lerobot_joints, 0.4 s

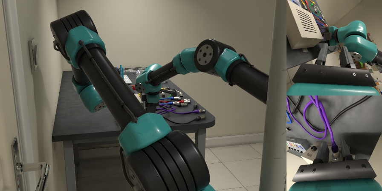R joints -19 73 54 -43 43 -43, 882 2 59, 42 -3 -91, -91 6 -42, 35. L joints 7 49 82 96 51 80, 771 133 170, 62 -78 -10, -56 -52 64, 36. Camera -555 403 535, 93 -24 -27, -25 -97 -2
{"right_j1.pos": -18.8, "right_j2.pos": 73.2, "right_j3.pos": 53.6, "right_j4.pos": -42.5, "right_j5.pos": 42.9, "right_j6.pos": -42.6, "right_grip.pos": 37, "left_j1.pos": 7.2, "left_j2.pos": 49.4, "left_j3.pos": 82.2, "left_j4.pos": 95.8, "left_j5.pos": 50.9, "left_j6.pos": 79.7, "left_grip.pos": 39}

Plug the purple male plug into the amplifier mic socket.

{"right_j1.pos": -19.0, "right_j2.pos": 67.4, "right_j3.pos": 60.8, "right_j4.pos": -43.6, "right_j5.pos": 42.0, "right_j6.pos": -41.0, "right_grip.pos": 53, "left_j1.pos": 7.2, "left_j2.pos": 49.4, "left_j3.pos": 82.2, "left_j4.pos": 95.8, "left_j5.pos": 50.9, "left_j6.pos": 79.7, "left_grip.pos": 39}
